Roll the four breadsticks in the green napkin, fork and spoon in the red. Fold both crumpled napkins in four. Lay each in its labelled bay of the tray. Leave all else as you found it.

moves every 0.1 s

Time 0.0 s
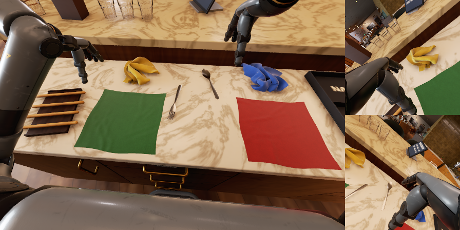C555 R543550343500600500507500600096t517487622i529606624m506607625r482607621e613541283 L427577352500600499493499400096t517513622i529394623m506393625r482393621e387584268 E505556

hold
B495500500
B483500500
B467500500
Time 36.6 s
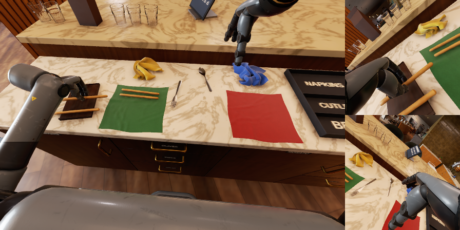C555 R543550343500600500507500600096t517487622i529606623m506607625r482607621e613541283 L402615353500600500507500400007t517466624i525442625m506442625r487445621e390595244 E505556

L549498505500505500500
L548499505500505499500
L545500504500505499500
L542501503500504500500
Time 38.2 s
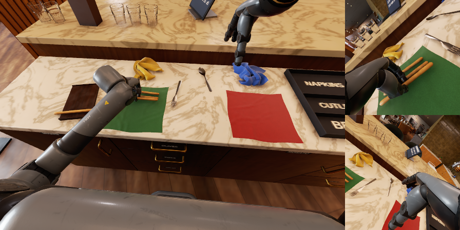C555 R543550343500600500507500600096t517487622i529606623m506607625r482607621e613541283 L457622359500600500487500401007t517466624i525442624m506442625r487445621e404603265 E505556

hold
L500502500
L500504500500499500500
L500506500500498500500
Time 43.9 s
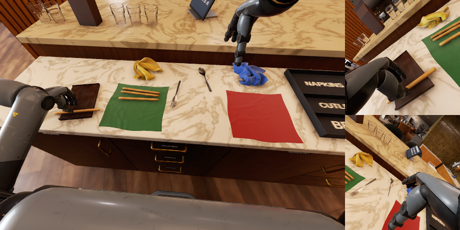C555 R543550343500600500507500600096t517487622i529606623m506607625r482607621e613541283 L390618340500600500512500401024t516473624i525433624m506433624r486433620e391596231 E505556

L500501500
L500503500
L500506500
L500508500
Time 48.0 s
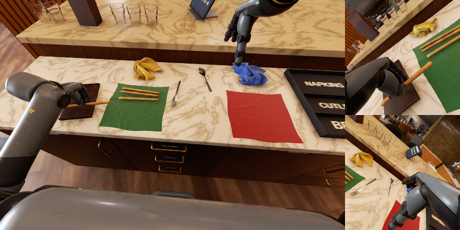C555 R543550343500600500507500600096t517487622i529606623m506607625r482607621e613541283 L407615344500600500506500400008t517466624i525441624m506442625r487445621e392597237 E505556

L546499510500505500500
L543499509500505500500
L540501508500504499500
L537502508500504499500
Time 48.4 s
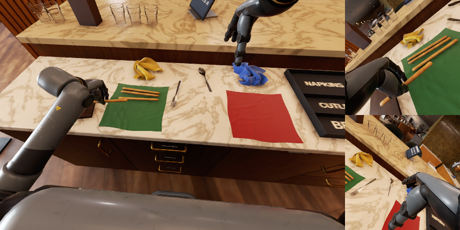C555 R543550343500600500507500600096t517487622i529606623m506607625r482607621e613541283 L426615348500600500499500400008t517466624i525441624m506442625r487445621e393599246 E505556

L536504508500504500500
L536507507500504500500
L536509507501504499500
L535510507501504499500
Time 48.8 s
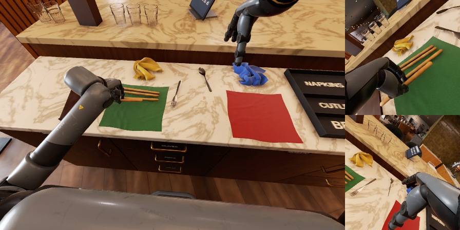C555 R543550343500600500507500600096t517487622i529606623m506607625r482607621e613541283 L442617352500600500493500400008t517466624i525441624m506442625r487445621e397601255 E505556

L533510507500504500500t499493498
L531510507500504500500
L524508505
L516506503500502499500
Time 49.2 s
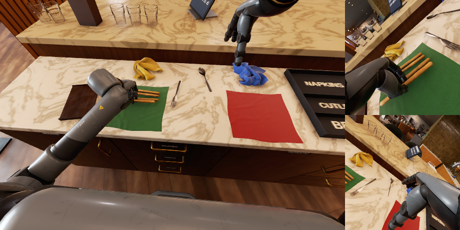C555 R543550343500600500507500600096t517487622i529606623m506607625r482607621e613541283 L455622355500600500489500401008t516466624i525441624m506442625r487445621e402604261 E505556

L508503501
hold
L500500500
hold
hold
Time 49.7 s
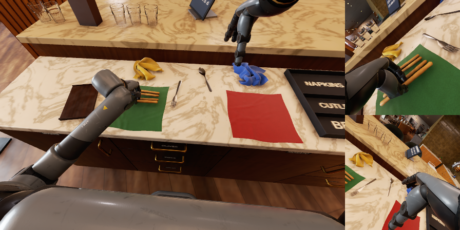C555 R543550343500600500507500600096t517487622i529606623m506607625r482607621e613541283 L457622355500600500487500401007t516466624i525441624m506442625r487445621e403604262 E505556

L500501500
L500503500
L500506500
L500507500
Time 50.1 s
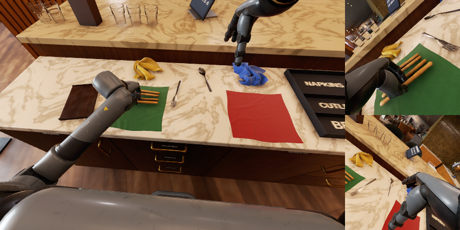C555 R543550343500600500507500600096t517487622i529606623m506607625r482607621e613541283 L457624355501600500487500401007t516466624i525441624m506442625r487445621e403604261 E505556

L500505500
L500503501
L500502503
L500501504
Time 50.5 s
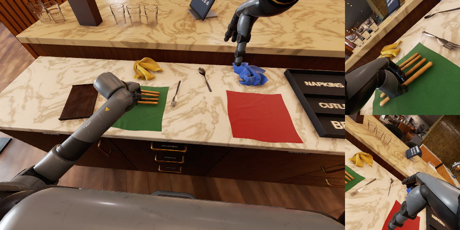C555 R543550343500600500507500600096t517487622i529606623m506607625r482607621e613541283 L457625356501600500487500401007t516466624i525441624m506442625r487445621e404604261 E505556

L500501506
L501501507
L501501507
L500501505
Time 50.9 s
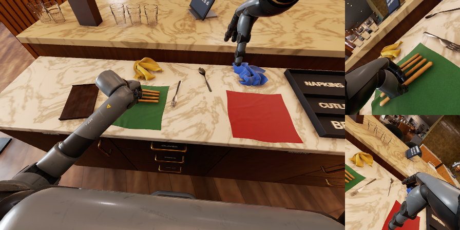C555 R543550343500600500507500600096t517487622i529606623m506607625r482607621e613541283 L457626359501600500487500401007t516466624i525441624m506443624r487445621e404604264 E505556

hold
hold
hold
hold
Lt500497499i500501499
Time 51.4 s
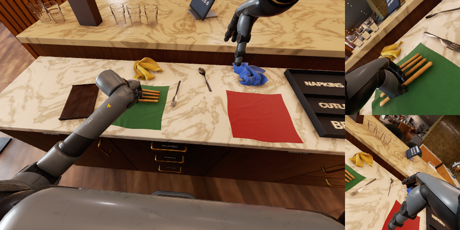C555 R543550343500600500507500600096t517487622i529606623m506607625r482607621e613541283 L457626359501600500487500401007t516466624i525441624m506443624r487446621e404604264 E505556

Lt500499500i500501500m500499500r500501500
Lt500501500i500499500r500499500
Lt500501500i500498500m500498500r500497500
Lt500502500i500497500m500497500r500496500
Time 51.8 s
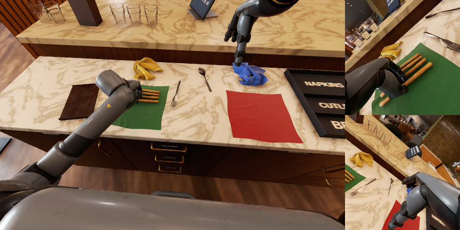C555 R543550343500600500507500600096t517487622i529606623m506607625r482607621e613541283 L457626359500600500487500401009t516467624i525440624m506442624r487445621e404604264 E505556

Lt500503500i500496500m500496500r500496500
Lt500505500i500495501m500491501r499492500
Li500496500m500490501r499492500
Lm500491501r499493500
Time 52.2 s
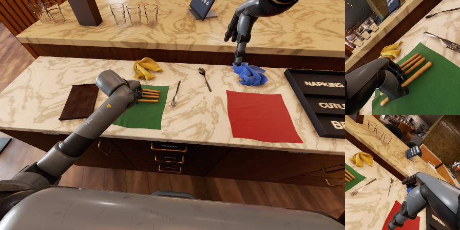C555 R543550343500600500507500600096t517487622i529606623m506607625r482607621e613541283 L457626359500600500487500401020t516472624i525435625m506436624r486437621e404604264 E505556

Lm500493501
Lm500496501
hold
Lm500499501
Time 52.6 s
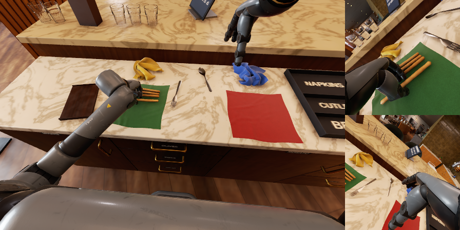C555 R543550343500600500507500600096t517487622i529606623m506607625r482607621e613541283 L457626359501600500487500401024t516473624i525434624m506430625r486433621e404604264 E505556

L500500500m500501500
hold
Lm500502500
Lm500503500
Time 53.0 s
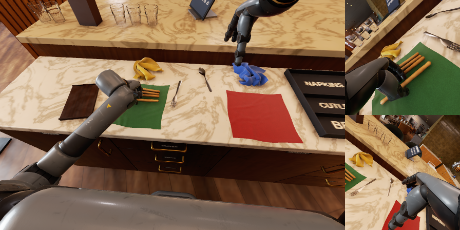C555 R543550343500600500507500600096t517487622i529606623m506607625r482607621e613541283 L457626359501600500487500401023t516473624i525434624m506432625r486433621e404604264 E505556

L500499500
hold
hold
L500495500t501503500i500497501m500498500r500498500
L499489501500499501500t501508500i501491501m500492500r499492500
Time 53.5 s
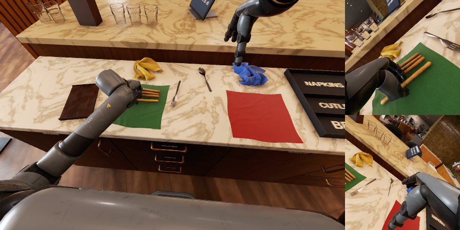C555 R543550343500600500507500600096t517487622i529606623m506607625r482607621e613541283 L457625359501600500487500401023t516473624i525434625m506433625r486433621e404604264 E505556

L497484502t500508500i501491500m500492500
L495483502500499500500t500506500
L492485504
L490488506500499500500
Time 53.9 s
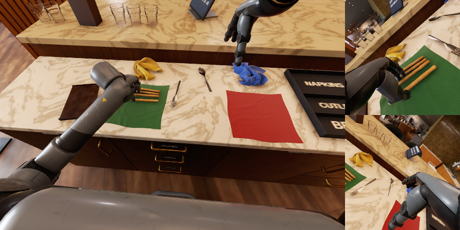C555 R543550343500600500507500600096t517487622i529606623m506607625r482607621e613541283 L455618360500600500489500401039t517481624i526425625m506425625r485425621e404602267 E505556

L486490509500498500500
L482492512
L478494516500499500500
L476494518500498500500e493491507
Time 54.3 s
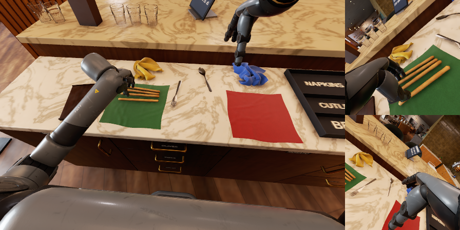C555 R543550343500600500507500600096t517487622i529606623m506607625r482607621e613541283 L447615365500600500491500400040t517481624i526425625m506425625r485425621e402600269 E505556

L474495519
R500500500 L474497518500499500500
L479498515501499500500
L485499511
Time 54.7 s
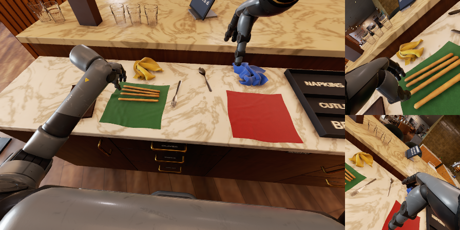C555 R543550343500600500507500600096t517487622i529606623m506607625r482607621e613541283 L437613373500600500493500400040t517481624i526425625m506425625r485425621e400597272 E505556

L492500506500499500500
L497500502
hold
hold
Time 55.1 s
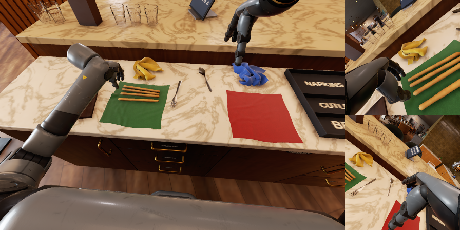C555 R543550343500600500507500600096t517487622i529606623m506607625r482607621e613541283 L435613375500600500493500400040t517481624i526425625m506425625r485425621e400596272 E505556

R495504503t500505501i499495501m500494500r500495500 Lt500501500i500499500m500499500r500498500
R489510508t500511502i499489501m500489500r501489500
R483516513i499489501m500488500r501488500
R479521517t500512500i499488500m500488500r501489500 L500500501
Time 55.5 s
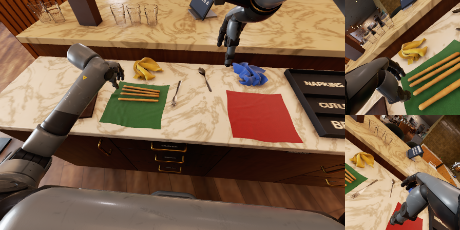C555 R537555347500600500507500600081t517498624i528594625m506596625r483595621e610543287 L435613375500600500493500400041t517482624i526424625m506424625r485424621e400596272 E505556

R475525519t500511500i499488500m500488500r501488500 L499500502
R474526519t500510500i499489500m500488500r501488500 L499500502
R474527519t500512500i499489500m500488500r501488500 L499500502
R474528518t500501500i500500499m500501500r501494500 L499501502
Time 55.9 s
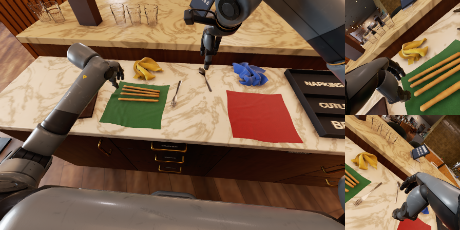C555 R526567356500600500507500600053t517511624i527580625m506581625r484581621e602547294 L434613376500600500493500400041t517482624i526424625m506424625r485423621e400596273 E505556

R474529518t500509500i500496500m500499500r500495500 L499501503
R475529518500499500500t499500500m500497500r500498500e479515514 L498501504
R475530518t500503500i500495500m500495500r500497500 L498501504
R476530517t500504500i500497500m500495500 L498501504
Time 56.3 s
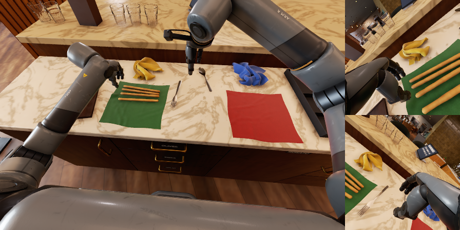C555 R515580364500600499507501600048t517513624i526578625m506579625r485577621e593552300 L433614377500600500493500400041t517482624i526424625m506424625r485423621e400596274 E505556

R476530516t501508499i500496499m500499499 L498501504
R476530516t501519497i499490499m500495499 L498501504
R477531516t500500499i500500501m500499500 L498501504499500500500
R477531516t499495501i500503501m500499501 L497501505
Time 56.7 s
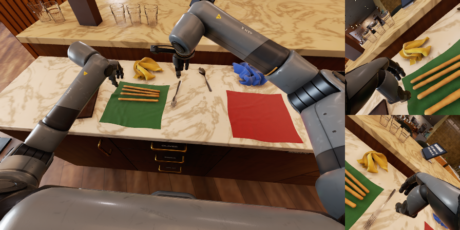C555 R506592370501600499507501600031t517526622i526571624m506576624r485577621e583557305 L433614379500600499493499400041t517482624i526424625m506424625r485423621e400595275 E505556

R478531515500500501500 L497502506
R478532514e476514505 L497505507
R479533513500500500500e475514504 L496508508
R479533513e475513503 L495510509499500500500
